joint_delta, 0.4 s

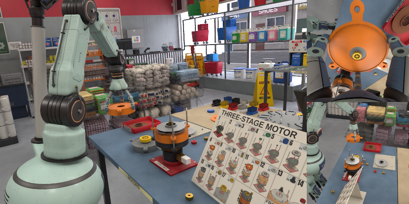R joints -41 10 115 -6 48 46, 306 267 1014, 0 1 -100, 100 -2 0, 139, tips 0 -78 147, 67 39 147, -67 39 147. Torso joints 273. Base. Camera -186 -898 1327, 50 83 -24, 85 -53 -8

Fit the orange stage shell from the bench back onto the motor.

R617407523518563368485t500513503i478488504m520491504 B500500500
